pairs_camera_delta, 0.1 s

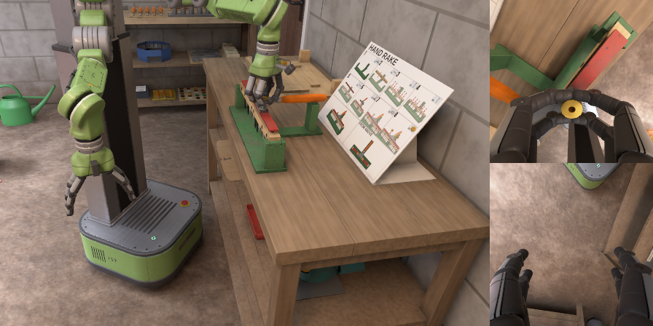R -359 90 974, -4 84 54, 90 -20 38, 126, tips 18 -74 147, 18 74 147, -18 74 147, -18 -74 147. L 55 -171 1129, -4 84 54, -68 37 -63, 0, tips 19 7 130, 18 -5 130, -18 -5 130, -18 5 130. Base. Camera 1399, 4 -84 -54

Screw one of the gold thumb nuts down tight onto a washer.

R: position x=+0 y=+0 z=+0 index index_x=+0 index_y=+0 index_z=+0 middle middle_x=+0 middle_y=+0 middle_z=+0 | L: position x=+0 y=+4 z=+3 rotation rx=-0.1 ry=+0.0 rz=+0.0 thumb thumb_x=+0 thumb_y=-5 thumb_z=-3 index index_x=+0 index_y=+9 index_z=-5 middle middle_x=+0 middle_y=+9 middle_z=-5 ring ring_x=+0 ring_y=-10 ring_z=-6 | base forward=+0 left=+0 turn_left=+0.0
